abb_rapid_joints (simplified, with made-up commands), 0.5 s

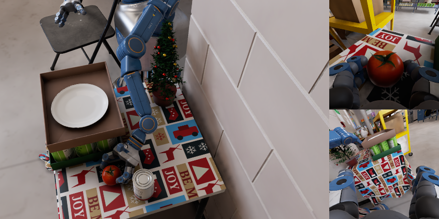R joints 33 37 6 130 76 59 -58, 399 -104 152, 34 92 -18, 83 -38 -40, 115, tips 0 -72 116, 15 70 117, -15 70 117. L joints 30 80 -74 56 149 55 -18, 553 715 39, 85 32 -41, 36 -93 1, 67, tips 0 48 116, 15 -40 117, -15 -43 117. Torso joints 49. Camera 677 1231 1081, -33 -52 -79, -86 50 3
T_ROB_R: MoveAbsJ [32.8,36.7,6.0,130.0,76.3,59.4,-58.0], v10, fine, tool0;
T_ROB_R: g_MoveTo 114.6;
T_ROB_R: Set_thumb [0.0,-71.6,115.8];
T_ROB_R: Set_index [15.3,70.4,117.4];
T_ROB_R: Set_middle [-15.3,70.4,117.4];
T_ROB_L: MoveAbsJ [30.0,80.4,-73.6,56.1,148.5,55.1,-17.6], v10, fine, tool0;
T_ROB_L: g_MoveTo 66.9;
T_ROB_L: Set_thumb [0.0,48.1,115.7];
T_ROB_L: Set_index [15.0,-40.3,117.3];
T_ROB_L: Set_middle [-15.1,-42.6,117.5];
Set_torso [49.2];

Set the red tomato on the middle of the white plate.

T_ROB_L: MoveAbsJ [30.1,77.0,-73.7,55.6,140.9,56.9,-8.7], v50, fine, tool0;
T_ROB_L: g_MoveTo 51.8;
T_ROB_L: Set_thumb [0.0,48.0,115.7];
T_ROB_L: Set_index [14.9,-32.6,117.7];
T_ROB_L: Set_middle [-15.4,-36.6,117.6];
